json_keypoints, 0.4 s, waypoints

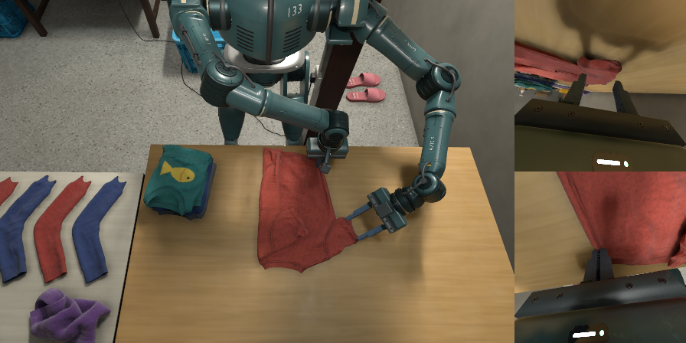R 384 170 22, -1 2 -100, 0 -100 -2, 3. L 594 246 47, 30 -70 -65, 92 40 0, 49. Base. Camera 817 -41 859, -43 2 -90, 0 100 2
{"right": {"points": [385.0, 168.3, 142.0, 384.1, 181.6, 22.2, 384.0, 158.8, 21.8]}, "left": {"points": [558.0, 330.2, 124.5, 625.6, 259.9, 46.5, 562.0, 232.5, 46.8]}, "base": [0.0, 0.0, 0.000]}

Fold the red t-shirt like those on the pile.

{"right": {"points": [384.9, 168.4, 141.9, 384.1, 181.7, 22.1, 384.0, 158.7, 21.7]}, "left": {"points": [559.6, 324.4, 108.0, 626.9, 253.8, 30.1, 563.2, 226.7, 30.4]}, "base": [-0.1, -0.1, 0.000]}
